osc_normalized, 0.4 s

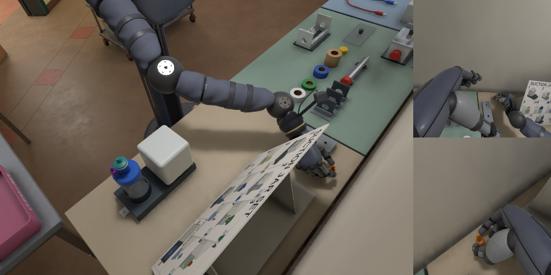R 796 -161 34, 63 36 -69, 50 -87 0, 10, tips 15 29 124, 15 65 125, 6 43 74, -10 40 66, -22 39 60. L 606 97 376, 4 -81 -59, -100 -8 4, 96, tips 15 12 123, 21 -106 124, 4 -106 125, -13 -107 122, -28 -104 102. Camera 808 -628 683, -44 43 -79, 77 63 -9

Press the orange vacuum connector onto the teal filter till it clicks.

[-0.001, -0.003, -0.004, 0.000, 0.000, 0.000, 0.86, -0.001, 0.034, 0.001, 0.000, -0.033, 0.001, 0.000, 0.000, 0.000, 0.000, 0.000, 0.000, 0.000, 0.000, 0.000, 0.000, 0.000, 0.000, 0.000, 0.000, 0.000, -1.00, 0.000, 0.000, 0.000, 0.000, 0.000, 0.000, 0.000, 0.000, 0.000, 0.000, 0.000, 0.000, 0.000, 0.000, 0.000]
